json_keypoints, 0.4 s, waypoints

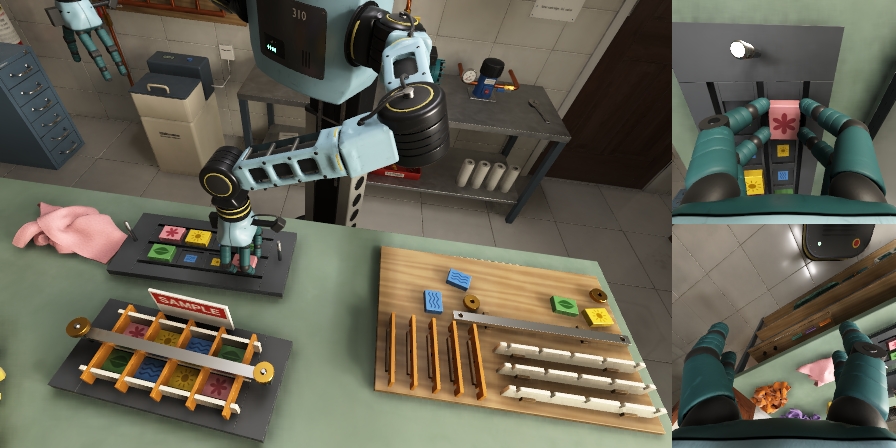R 383 -361 1096, 0 0 -100, 0 100 0, 112, tips 19 -66 131, 19 66 131, -19 66 131, -19 -66 131. L 468 184 895, 4 7 -100, 86 51 7, 29, tips 18 23 130, 19 -22 131, -19 -22 131, -19 23 131. Base. Camera 715 554 1500, -56 -36 -75, -61 79 7
{"right": {"points": [383.3, -361.3, 1215.7, 383.1, -427.0, 1095.6, 383.1, -295.3, 1095.7], "thumb": [18.6, -65.9, 131.1], "index": [18.6, 65.8, 131.2], "middle": [-18.6, 65.8, 131.2], "ring": [-18.6, -65.8, 131.2]}, "left": {"points": [462.6, 174.8, 1014.5, 488.5, 196.1, 896.7, 446.9, 171.2, 893.1], "thumb": [18.4, 22.8, 130.2], "index": [18.6, -22.0, 130.8], "middle": [-18.6, -22.1, 131.1], "ring": [-18.6, 22.7, 130.7]}, "base": [0.0, 0.0, 0.000]}

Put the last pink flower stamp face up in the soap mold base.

{"right": {"points": [383.1, -361.3, 1215.7, 382.9, -427.1, 1095.7, 383.0, -295.4, 1095.7], "thumb": [18.6, -65.8, 131.2], "index": [18.6, 65.7, 131.2], "middle": [-18.6, 65.7, 131.2], "ring": [-18.6, -65.7, 131.2]}, "left": {"points": [466.3, 184.0, 1011.7, 482.5, 192.7, 891.9, 453.3, 175.1, 891.5], "thumb": [18.4, 13.3, 127.3], "index": [18.6, -6.5, 125.5], "middle": [-18.6, -5.5, 124.7], "ring": [-18.6, 6.7, 125.3]}}
